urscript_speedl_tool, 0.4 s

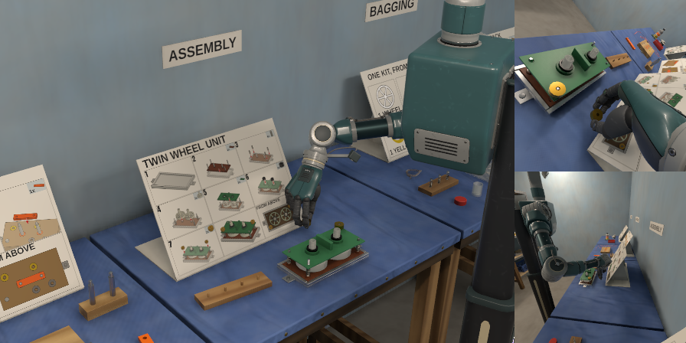R 136 928 1580, 0 100 0, -50 0 -87, 18, tips 15 30 125, 25 63 126, 6 63 125, -10 42 57, -22 41 52. Base. Camera 980, 0 45 89, 100 -1 0

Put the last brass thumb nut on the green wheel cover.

speedl(in_tool([0.083, 0.171, -0.116, 0.00, -0.01, -0.48]), a=5)
rq_move(246)
set_thumb([0.003, 0.003, 0.000])
set_index([0.000, 0.000, 0.000])
set_middle([0.000, 0.000, 0.000])
set_ring([0.001, 0.002, -0.002])
set_little([0.000, 0.000, 0.000])
set_base([0.000, 0.000, 0.000])
